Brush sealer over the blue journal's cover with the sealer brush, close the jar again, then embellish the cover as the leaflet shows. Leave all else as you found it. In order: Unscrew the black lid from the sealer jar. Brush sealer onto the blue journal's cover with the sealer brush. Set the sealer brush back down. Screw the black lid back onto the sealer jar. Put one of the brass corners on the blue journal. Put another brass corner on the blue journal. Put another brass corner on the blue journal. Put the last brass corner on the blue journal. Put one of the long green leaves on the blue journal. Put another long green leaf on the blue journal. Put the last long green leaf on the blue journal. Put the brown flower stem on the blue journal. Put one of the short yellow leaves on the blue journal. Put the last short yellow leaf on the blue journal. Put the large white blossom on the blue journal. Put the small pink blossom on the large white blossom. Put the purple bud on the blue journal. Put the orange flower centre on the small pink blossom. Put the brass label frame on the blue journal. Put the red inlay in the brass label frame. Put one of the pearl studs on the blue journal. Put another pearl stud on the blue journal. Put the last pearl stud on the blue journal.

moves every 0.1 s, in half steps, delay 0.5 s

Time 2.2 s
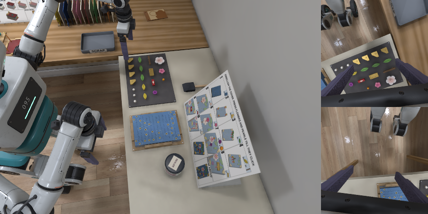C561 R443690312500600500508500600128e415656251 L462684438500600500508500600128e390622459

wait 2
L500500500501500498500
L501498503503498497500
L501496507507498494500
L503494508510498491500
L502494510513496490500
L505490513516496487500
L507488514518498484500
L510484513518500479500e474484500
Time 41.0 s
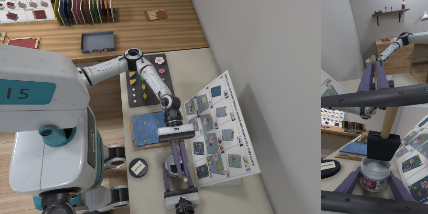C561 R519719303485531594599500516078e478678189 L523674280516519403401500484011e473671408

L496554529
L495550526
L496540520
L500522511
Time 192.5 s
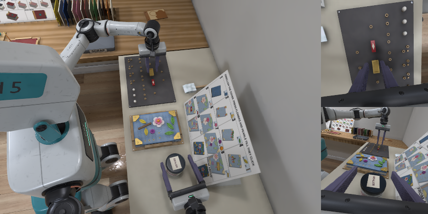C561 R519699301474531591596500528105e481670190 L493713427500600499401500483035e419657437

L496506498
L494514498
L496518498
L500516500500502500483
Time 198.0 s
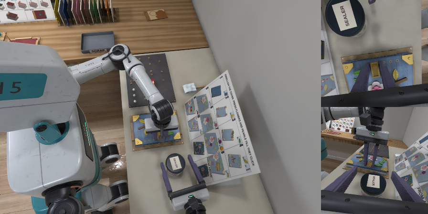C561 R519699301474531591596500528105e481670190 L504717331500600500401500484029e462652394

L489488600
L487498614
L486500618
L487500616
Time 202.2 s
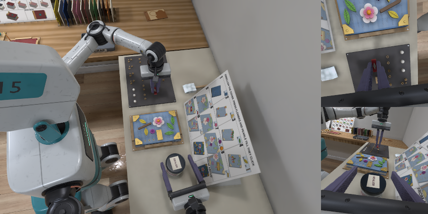C561 R519699301474531591596500528105e481670190 L498707384500600501401500484013e439651425

L513502394
L511508409
L508516436
L503528468
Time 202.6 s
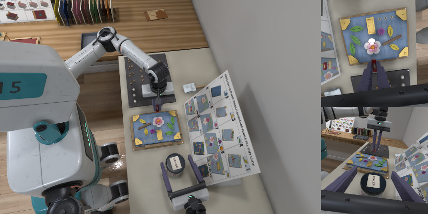C561 R519699301474531591596500528105e481670190 L501707358500600501401500484013e452650411

L502526490
L501514498
hold
hold
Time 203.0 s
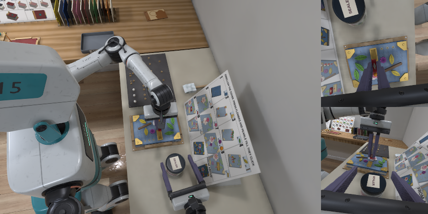C561 R519699301474531591596500528105e481670190 L503709337500600501401500484013e460648396

L500506500
L500510500
L500512500
L500510500
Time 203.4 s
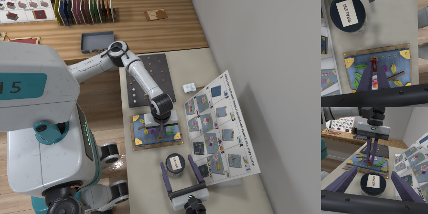C561 R519699301474531591596500528105e481670190 L503713334500600500401500484013e461650396

L498510499
hold
hold
L500506500
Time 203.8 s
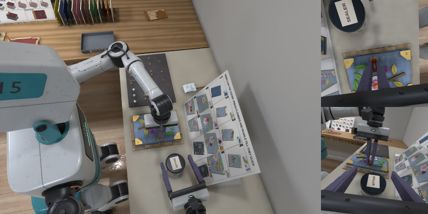C561 R519699301474531591596500528105e481670190 L504714334500600500401500484013e461651396

L500504500
hold
L503504499
L502504501
L501504503
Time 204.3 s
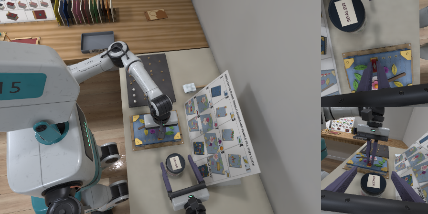C561 R519699301474531591596500528105e481670190 L504714334500600500401500484013e461651396

L498504504
L497504503
L496504500
L494504498
hold
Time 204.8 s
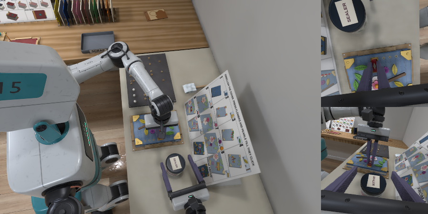C561 R519699301474531591596500528105e481670190 L504714334500600500401500484013e461651396

L500502496
L503500497
hold
L504500500
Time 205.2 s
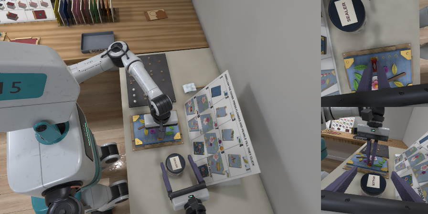C561 R519699301474531591596500528105e481670190 L503714334501600500401501484013e461651396

hold
L502500501
L500502500
L500504500
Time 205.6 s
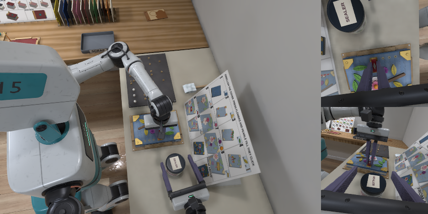C561 R519699301474531591596500528105e481670190 L503715334500600500401500484013e461651396

L500506500
hold
hold
L500502500500500500515
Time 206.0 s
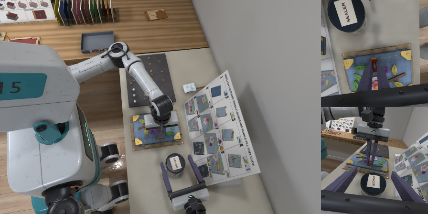C561 R519699301474531591596500528105e481670190 L504715334500600500401500484013e461651396

L500502500500500500506
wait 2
L499496502
L497476501
L495456507500498500505
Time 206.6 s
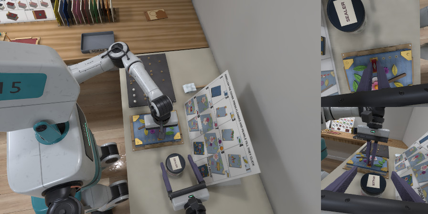C561 R519699301474531591596500528105e481670190 L504715334500600500401500484013e461651396

L479460534500490500500
L456476566500480500500
L442490588500472500500
L436496598499470502500
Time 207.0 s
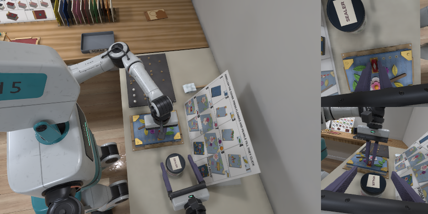C561 R519699301474531591596500528105e481670190 L503713334500600500401500484019e461651396

L432500601499468502500
L429500602501468503500e411502584
L429500602501468503500e404504576
L434504598501470503500e401508566
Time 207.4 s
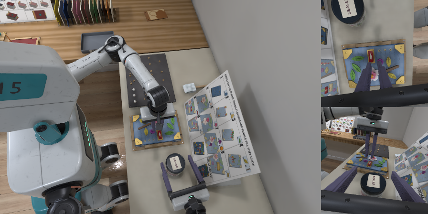C561 R519699301474531591596500528105e481670190 L497708344501600500403501474024e453648409

L445518581501474503500
L460534561501480503500
L479542534
L492542514502496501500
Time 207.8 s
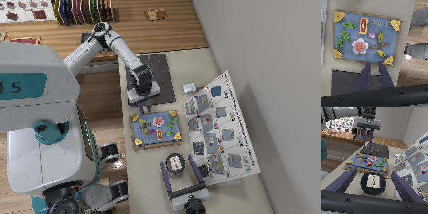C561 R519699301474530591596500528105e481670190 L482707366501600500412500452024e433649428

L497526501
L500508500
hold
hold
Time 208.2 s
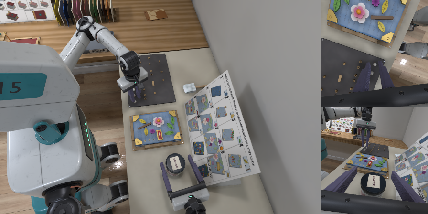C561 R519699301474531591596500528105e481670190 L472712382500600499422500437024e419653436

L497508501
L497516501
L499518502
L500514500500500500485
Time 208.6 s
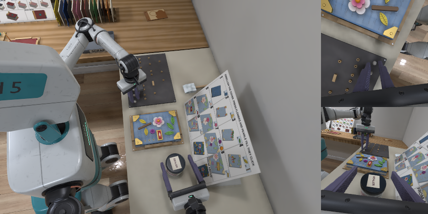C561 R519699301474531591596500528105e481670190 L471717383500600500423500436024e419655436

L500508500
hold
hold
hold
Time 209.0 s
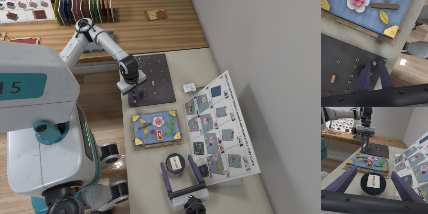C561 R519699301474531591596500528105e481670190 L471719383500600500423500437024e419656437

hold
L500496500
L500478500500500500497
L501456498500500500497
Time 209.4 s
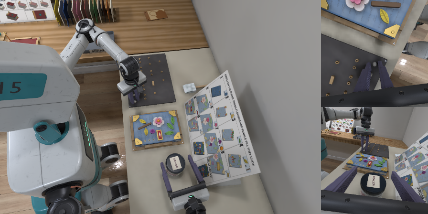C561 R519699301474531591596500528105e481670190 L471720383500600500423500437011e419657437

L506444487500496500497
L512444472500490500497
L527464442500476500497
L542486414500464500497e581466450
L548498399499458502497
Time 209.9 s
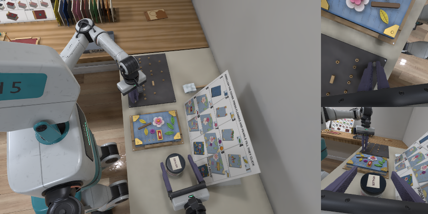C561 R519699301474531591596500528105e481670190 L471717383500600500423500436011e419655436

L550498395500454500497
L549500393498454499500
L549500393498456499500
L549502397499458497500
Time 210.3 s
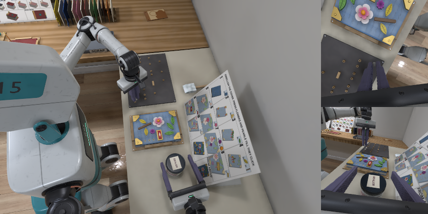C561 R519699301474531591596500528105e481670190 L475708374500600500432500427011e430648429

L547502403499460497500
L538510423499466497500
L528522447498476499500
L515532471498488499500e516508474
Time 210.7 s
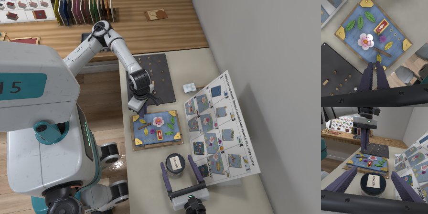C561 R519699301474531591596500528105e481670190 L486707350499600500460500408011e449643412

L506534492498496499497
L501522498499500497497
hold
hold
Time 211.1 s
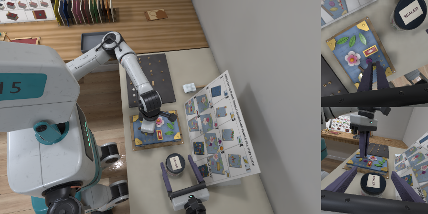C561 R519699301474531591596500528105e481670190 L495709331499600501487500401011e459643396

hold
hold
hold
L499508502
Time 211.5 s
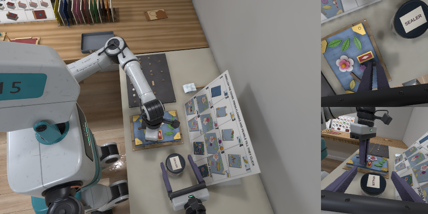C561 R519699301474531591596500528105e481670190 L496715329500600500490500401011e459644395

L499518502
L500520500
L500518500
L500516500
L500514500
L500508500501500503497
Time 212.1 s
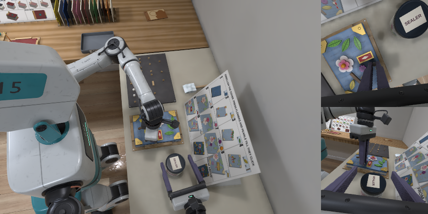C561 R519699301474531591596500528105e481670190 L496716329500600500490500401011e460645395

L500502500
hold
L500502500
hold
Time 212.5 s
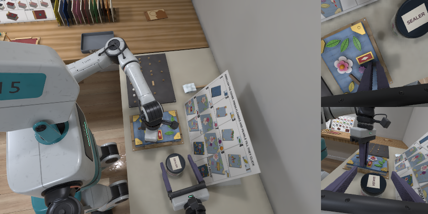C561 R519699301474531591596500528105e481670190 L496717329501600500490500400011e460645395

hold
hold
hold
L500502500498500499507
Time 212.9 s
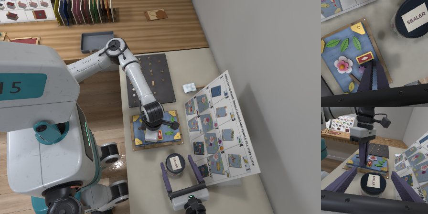C561 R519699301474531591596500528105e481670190 L496717329500600501490501401011e460645395

hold
hold
hold
L500486500
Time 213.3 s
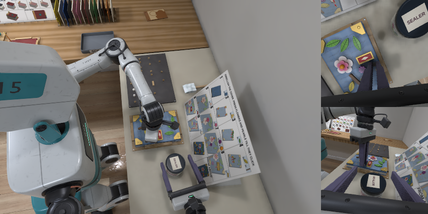C561 R519699301474531591596500528105e481670190 L496717329500600501490500401011e460645395

L500464500
L494454515500500500506
L484458541
L472472571
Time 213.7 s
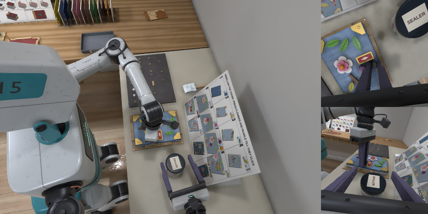C561 R519699301474531591596500528105e481670190 L496717329500600500490500401018e460645395

L461488594
L456498607
L456500612
L456500612e420510579
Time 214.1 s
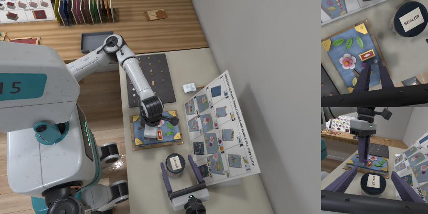C561 R519699301474530591596500528105e481670190 L494709333500600500490500400024e457642399

L454502611e413510571
L454502611
L455500609
L460508598
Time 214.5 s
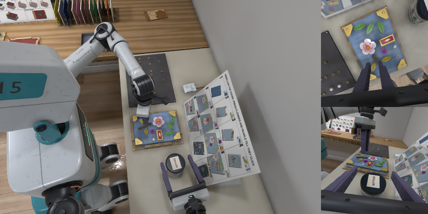C561 R519699301474530591596500528105e481670190 L485707356501600499490499401024e443643418

L469528576
L481540549
L490544522
L498532506
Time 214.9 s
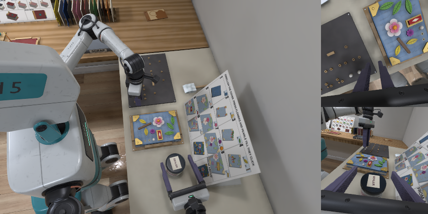C561 R519699301474531591596500528105e481670190 L476707380501600499490499401024e422647433

L500516500502500501500
L500504500
hold
hold
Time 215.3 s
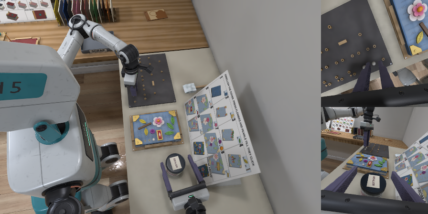C561 R519699301474531591596500528105e481670190 L471715391500600499490499401024e412653438

L500508500
L497516501
L497518501
L497514501500500500484
L500508500
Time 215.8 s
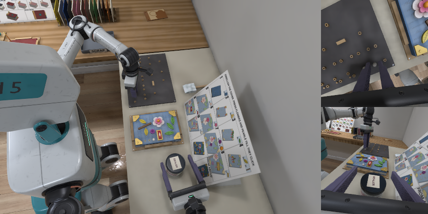C561 R519699301474531591596500528105e481670190 L471717391500600500490500401024e412654438

hold
hold
hold
hold
